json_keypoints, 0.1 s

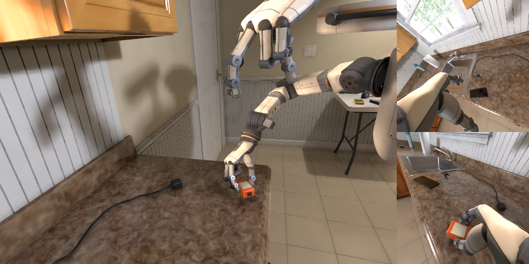R 412 -274 51, 9 46 -88, 98 -19 0, 32, tips 15 22 124, 24 69 125, 6 69 125, -10 41 57, -21 40 52. L 527 -72 412, 0 0 -100, -100 0 0, 96, tips 15 12 123, 23 -106 124, 6 -106 125, -10 -40 66, -21 -39 60. Camera 773 196 478, -39 -84 -37, -89 45 -8
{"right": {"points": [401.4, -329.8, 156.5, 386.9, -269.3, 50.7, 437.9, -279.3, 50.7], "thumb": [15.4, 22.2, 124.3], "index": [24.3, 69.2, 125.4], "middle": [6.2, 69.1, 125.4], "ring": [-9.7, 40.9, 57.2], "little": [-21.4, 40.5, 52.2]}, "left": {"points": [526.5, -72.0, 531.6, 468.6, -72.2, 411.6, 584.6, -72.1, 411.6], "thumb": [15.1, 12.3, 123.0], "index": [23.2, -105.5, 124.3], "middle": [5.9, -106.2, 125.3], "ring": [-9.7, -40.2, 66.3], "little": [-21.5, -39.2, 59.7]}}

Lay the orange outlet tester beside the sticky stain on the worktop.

{"right": {"points": [419.3, -328.5, 157.5, 404.3, -271.2, 51.5, 441.3, -272.8, 51.9], "thumb": [17.9, 52.3, 115.1], "index": [21.6, 54.2, 120.5], "middle": [6.0, 54.0, 120.1], "ring": [-10.5, 41.5, 56.6], "little": [-21.0, 40.3, 52.4]}, "left": {"points": [526.6, -71.8, 531.6, 468.6, -72.0, 411.6, 584.6, -72.0, 411.6], "thumb": [15.1, 12.0, 123.1], "index": [22.6, -105.7, 124.2], "middle": [5.5, -106.2, 125.3], "ring": [-9.8, -40.2, 66.1], "little": [-21.3, -39.2, 59.7]}}
